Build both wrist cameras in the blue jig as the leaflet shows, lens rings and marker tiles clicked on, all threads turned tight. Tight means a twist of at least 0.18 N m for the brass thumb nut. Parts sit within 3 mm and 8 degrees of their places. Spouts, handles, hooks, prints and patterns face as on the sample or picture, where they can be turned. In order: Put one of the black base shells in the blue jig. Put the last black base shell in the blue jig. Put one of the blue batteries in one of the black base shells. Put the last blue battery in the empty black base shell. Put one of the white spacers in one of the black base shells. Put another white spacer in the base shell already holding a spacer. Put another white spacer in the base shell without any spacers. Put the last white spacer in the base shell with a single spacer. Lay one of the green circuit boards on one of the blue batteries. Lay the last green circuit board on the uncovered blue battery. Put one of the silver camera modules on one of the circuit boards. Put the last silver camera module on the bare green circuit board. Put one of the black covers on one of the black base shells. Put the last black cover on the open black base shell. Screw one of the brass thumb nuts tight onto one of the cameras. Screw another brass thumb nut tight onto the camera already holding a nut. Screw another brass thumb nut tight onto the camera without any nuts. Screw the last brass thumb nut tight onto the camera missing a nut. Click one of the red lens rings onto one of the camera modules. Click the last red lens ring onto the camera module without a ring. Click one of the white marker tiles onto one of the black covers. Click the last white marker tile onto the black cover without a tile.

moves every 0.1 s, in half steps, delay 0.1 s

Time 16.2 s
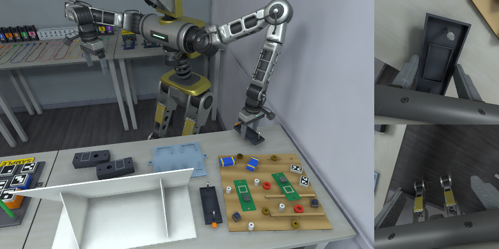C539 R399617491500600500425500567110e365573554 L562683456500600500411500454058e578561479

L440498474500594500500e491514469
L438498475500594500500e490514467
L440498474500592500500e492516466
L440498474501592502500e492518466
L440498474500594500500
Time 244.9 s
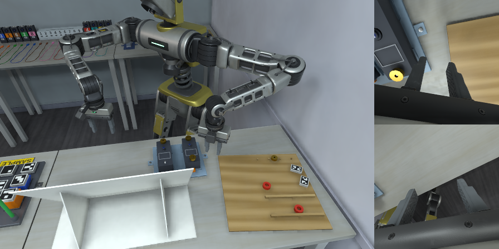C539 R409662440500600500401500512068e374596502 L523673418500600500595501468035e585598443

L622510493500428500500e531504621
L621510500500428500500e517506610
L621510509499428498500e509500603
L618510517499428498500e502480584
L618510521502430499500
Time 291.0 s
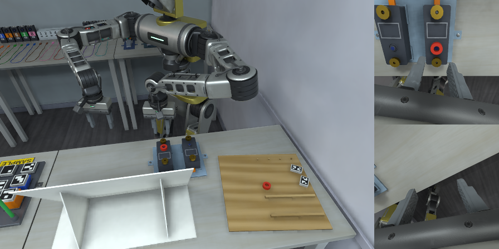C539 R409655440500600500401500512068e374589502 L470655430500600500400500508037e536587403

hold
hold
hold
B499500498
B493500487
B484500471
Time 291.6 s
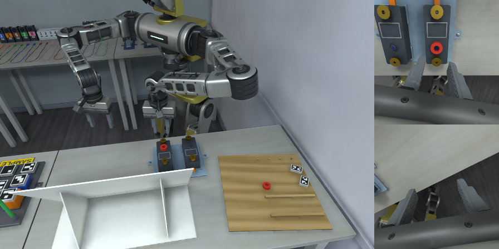C539 R409655440500600500401500512068e374588502 L470655430500600500400500508037e536586403

L499498503 B477501458
R500498504 L499498503 B476501457
B483501468
hold
R500502496
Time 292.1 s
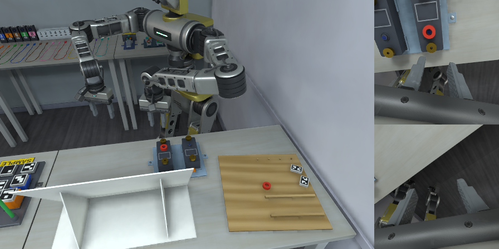C539 R406654458500600500403500524068e379588524 L466654440500600500402500521037e527586405

hold
hold
R501498502
hold
hold
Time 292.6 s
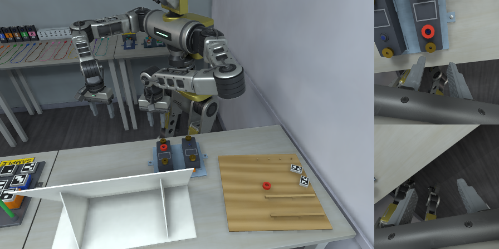C539 R406655457500600500403500525068e379588523 L465655439500600500402500521037e527586404

R500500500 L511502495500500500503
L525506487
L551512477500498500500
L572516466
L592522456500498500500
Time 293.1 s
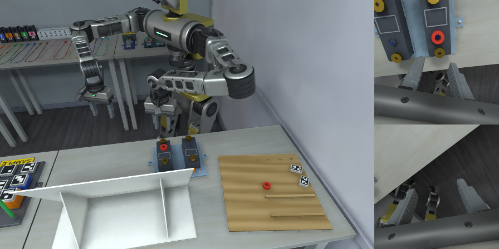C539 R406655457500600500403500525068e379588523 L473656435500600500402500520040e535587406

L605524450500496500500
L610524447500496500500
L613526448499496498500
L612526446499496498500
L612524446500496500500e583500595
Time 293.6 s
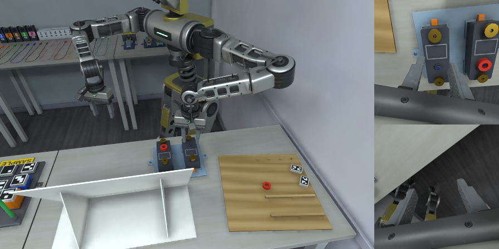C539 R406655457500600500403500525068e379588523 L502663422500600500401500517040e569589423

L612524446500496500500e570498590
L610526447e553496579
L609526445499498498500e536496563
L610526447499496498500e526496552
L610524447e520494539
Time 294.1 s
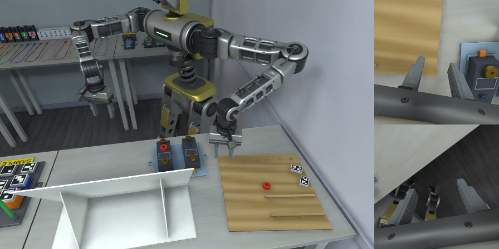C539 R406655457500600500403500525068e379588523 L532670407500600500401500514040e586588445

L610524447500498500500e510500529
L608526448500496500500e506504517
L605526450e501504502
L589526455499498498500e497506495
L570526465499498498500e495510489
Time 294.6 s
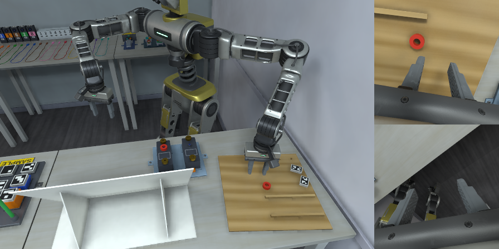C539 R406655457500600500403500525068e379588523 L561677394499600500401499510040e589588451

L541524479
L518520491
L505512497
hold
hold
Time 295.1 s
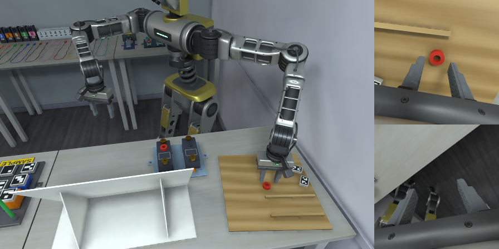C539 R406655457500600500403500525068e379589523 L569682390500600500400500510040e588589449

hold
L500508500
L498516501
L498526501
L500532500
L500528500
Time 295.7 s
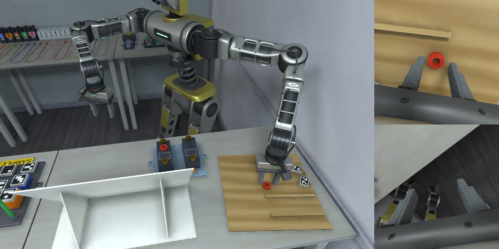C539 R406655457500600500403500525068e379589523 L569686390500600500400500510040e587590447

L499518498
L500508500
L500502500500500500474
hold
hold
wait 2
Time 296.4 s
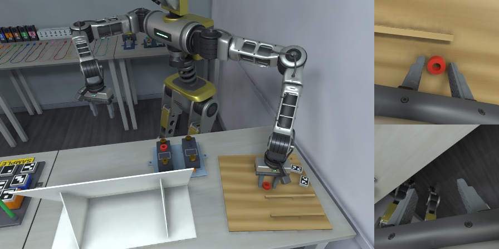C539 R406655457500600500403500525068e379589523 L569689390500600500400500510040e586591445

hold
hold
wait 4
L500490500
L496480502
L478468513500498500500
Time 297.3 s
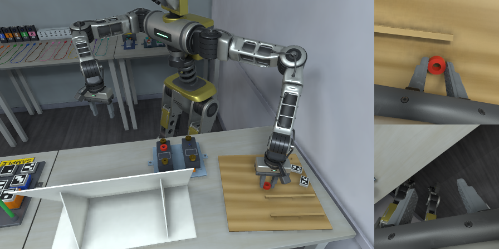C539 R406655457500600500403500525068e379589523 L569689390500600500400500510028e586590445

L455462527500494500500e512490523
L428464543500492500500e510494524
L406470554500492500500e506492513
L395474559500490500500e499494498
L392478561502490499500e496500488
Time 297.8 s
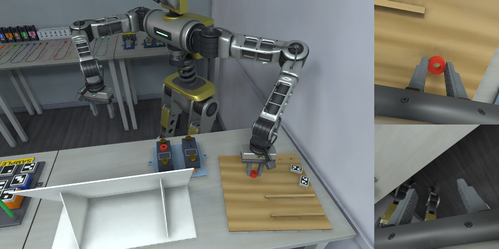C539 R406654457500600500403500525068e379588523 L554680398500600499400500505028e588588450

L390478562501488502500
L390478562501488502500
L392478561501490502500
L392478561501490502500e462508436
L394480562500488500500e446512424
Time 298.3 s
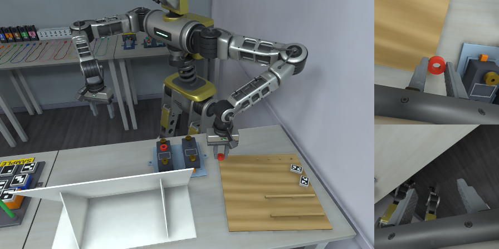C539 R406655457500600500403500525068e379588523 L524674415500600499400500495028e584588442

L399482557500488500500
L415490549503490501500
L435498539503492501500
L461508524
L482514509
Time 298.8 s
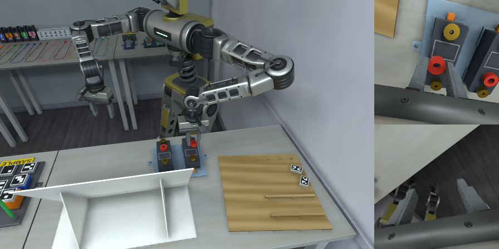C539 R406655457500600500403500525068e379588523 L500670429501600500401501487028e567589421

hold
L500504500
hold
L500500500
L500500500
L499502507
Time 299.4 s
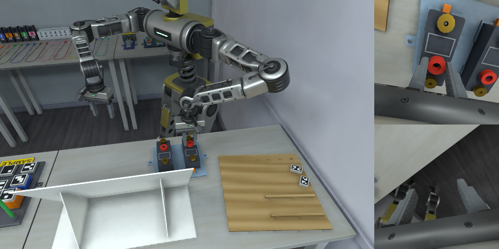C539 R406655457500600500403500525068e379588523 L498672430500600500401500486028e563590418

L498504514
L497508517
L498510514
L498510510
L499510503
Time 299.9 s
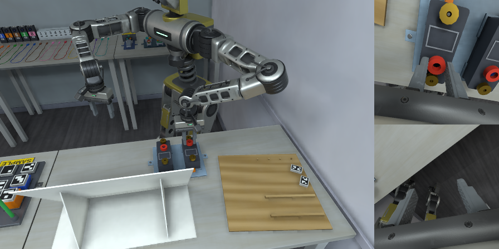C539 R406655457500600500403500525068e379588523 L497674433500600500401500486028e561590417

L500510500
L500508500
L500508500
L500508500
L500506500
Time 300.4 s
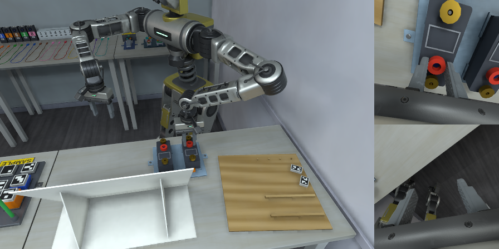C539 R406655457500600500403500525068e379588523 L497676434500600500401500486028e560590416

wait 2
L500510500
L500516500
L502522499
L502530499
L502536499
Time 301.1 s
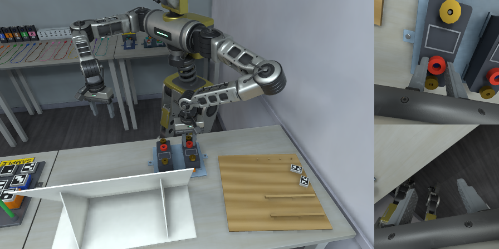C539 R406654458500600500403500525068e379588523 L497677434500600500401500486028e559591416

L502540499
hold
hold
L502524499
L504514498
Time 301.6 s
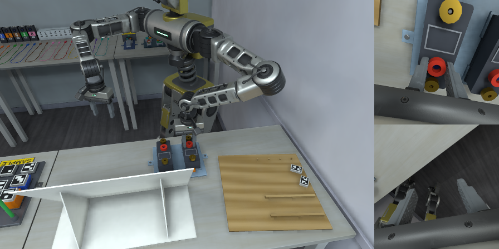C539 R406655458500600500403500525068e379588523 L497678434500600499401500486028e559591415

L504508498
L502504499
L502502499
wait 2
L502500499
L502498499
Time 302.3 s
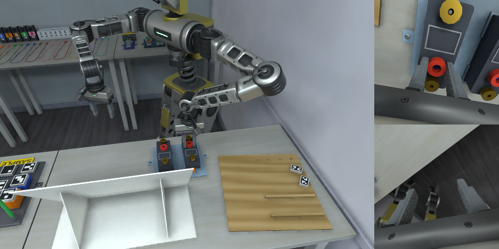C539 R406655457500600500403500525068e379588523 L497678434500600500401500486028e559591416

L499494498
L499494498
L500496500
hold
hold
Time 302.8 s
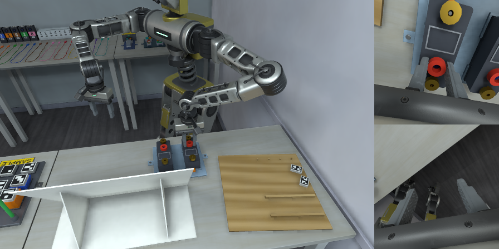C539 R406655457500600500403500525068e379588523 L497677434500600500401500486028e560591416

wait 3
L500502500
L500504500
L500506500
L500506500
L500504500
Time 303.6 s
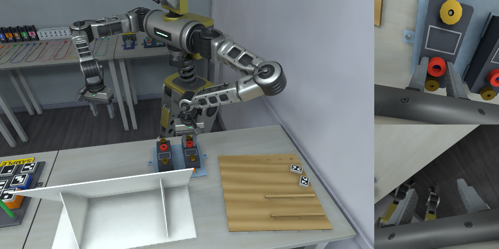C539 R406655457500600500403500525068e379588523 L497677434500600500401500486028e560591416

hold
hold
L500500500500500500510
L500500500500500500508
hold
hold
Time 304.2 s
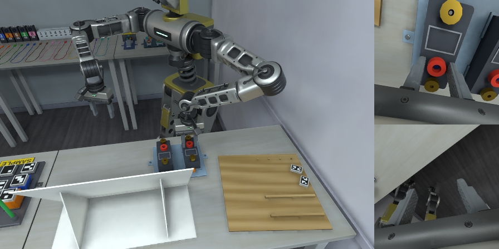C539 R406655457500600500403500525068e379588523 L497678434500600500401500486036e559591416

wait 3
L500492500
L500484500
L500482500
L500482500
hold
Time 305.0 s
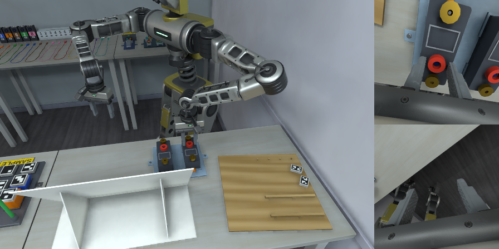C539 R406655457500600500403500525068e379588523 L497675434500600500401500486036e561590417

hold
L501500502
L501500502500500500474
hold
hold
hold
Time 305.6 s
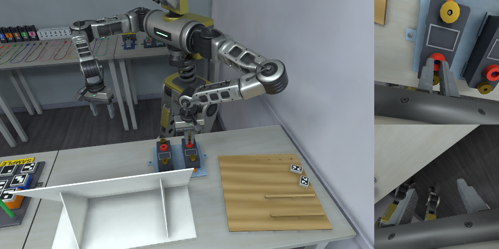C539 R406655457500600500403500525068e379588523 L497674434500600500401500486010e561590417

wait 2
L500506500
L500516500
L500522500
L499526498
L501532497
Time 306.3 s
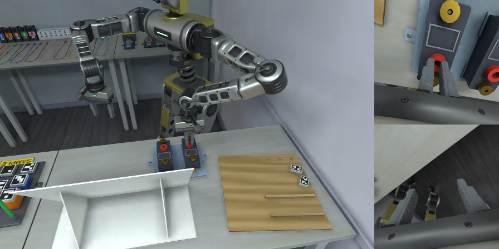C539 R406654458500600500403500525068e379588523 L497675434500600499401500486010e561590417

L502540499
L501542497
L500502496500500500500
hold
hold
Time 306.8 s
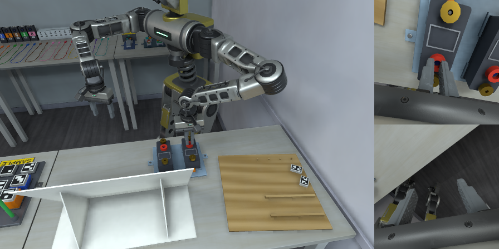C539 R406655457500600500403500525068e379589523 L497675433501600499401501486010e561591417

hold
R500500500 L500504500
hold
L500500500
hold
L500498500
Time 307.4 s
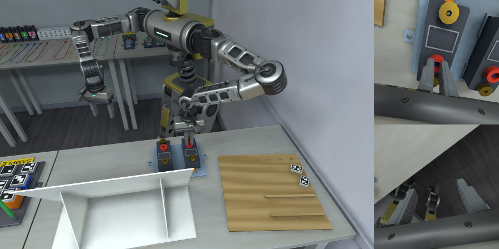C539 R406655457500600500403500525068e379588523 L497675433500600499401500486010e561591417

L501496502502500499500
L501492502503500501527
hold
hold
hold
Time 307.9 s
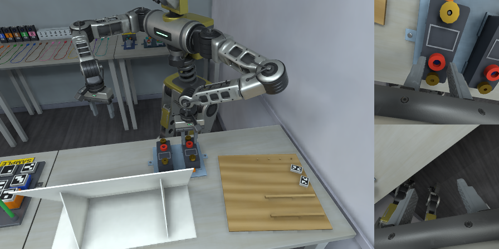C539 R406655457500600500403500525068e379588523 L497674434500600500401500486037e562590417

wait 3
L500506500
L500512500
L500514500
L500512500
hold
L500502500
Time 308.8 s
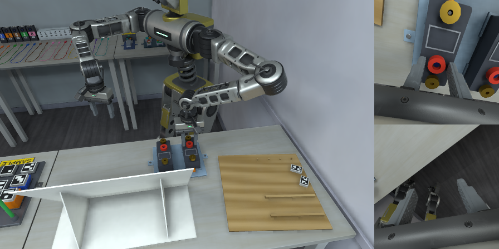C539 R406655457500600500403500525068e379588523 L497676434500600500401500486037e560591416

hold
L500500500500500500477
hold
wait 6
L500498500
L500496500
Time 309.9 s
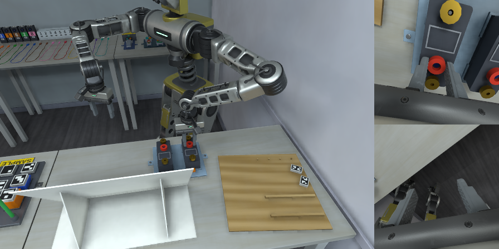C539 R406655457500600500403500525068e379588523 L497676434500600500401500486028e560591416

L500494500
L500494500
L500496500
hold
hold
